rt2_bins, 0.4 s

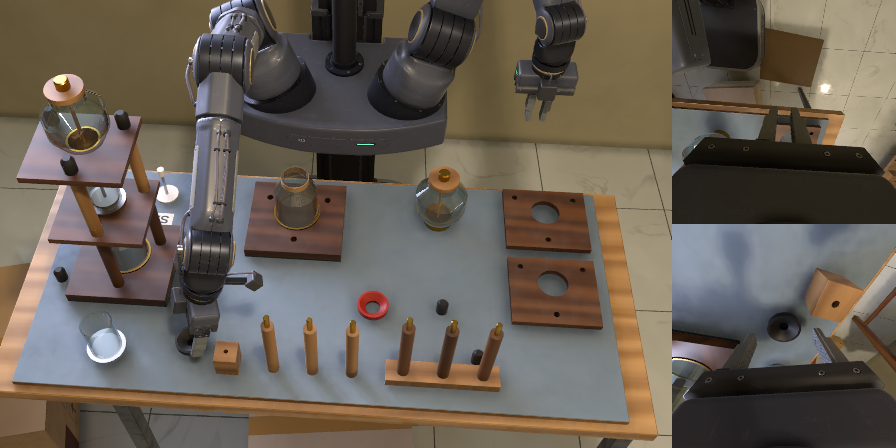R 657 -222 64, 9 -24 -97, 94 35 0, 81. L 170 400 157, 0 0 -100, 0 100 0, 18. Base. Camera 1317 86 1280, -60 -5 -80, -7 100 0

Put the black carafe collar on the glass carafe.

0 130 123 107 128 128 128 66 128 128 128 128 128 128 214 128 128 128
